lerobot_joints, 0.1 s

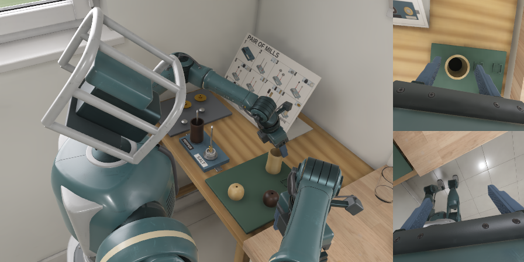R joints -14 130 36 122 -49 82 -133, 333 -250 325, 0 0 -100, 0 -100 0, 110. L joints 89 41 -98 94 -114 70 64, 578 205 124, 42 5 -91, 9 -100 -1, 67. Torso joints 447. Base. Camera 15 -558 977, 25 71 -66, 95 -32 2
{"right_j1.pos": -14.5, "right_j2.pos": 130.2, "right_j3.pos": 35.8, "right_j4.pos": 121.9, "right_j5.pos": -48.9, "right_j6.pos": 82.1, "right_j7.pos": -133.0, "right_grip.pos": 100, "left_j1.pos": 89.2, "left_j2.pos": 41.5, "left_j3.pos": -97.9, "left_j4.pos": 94.1, "left_j5.pos": -113.9, "left_j6.pos": 69.7, "left_j7.pos": 63.9, "left_grip.pos": 61, "t1.pos": 447.1, "forward.pos": 0.0, "left.pos": 0.0, "turn_left.pos": 0.0}

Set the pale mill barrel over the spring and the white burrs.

{"right_j1.pos": -14.5, "right_j2.pos": 130.3, "right_j3.pos": 35.8, "right_j4.pos": 121.9, "right_j5.pos": -48.9, "right_j6.pos": 82.1, "right_j7.pos": -133.0, "right_grip.pos": 100, "left_j1.pos": 88.8, "left_j2.pos": 41.8, "left_j3.pos": -97.9, "left_j4.pos": 94.3, "left_j5.pos": -114.3, "left_j6.pos": 68.9, "left_j7.pos": 63.8, "left_grip.pos": 61, "t1.pos": 447.0, "forward.pos": 0.0, "left.pos": 0.1, "turn_left.pos": 0.0}
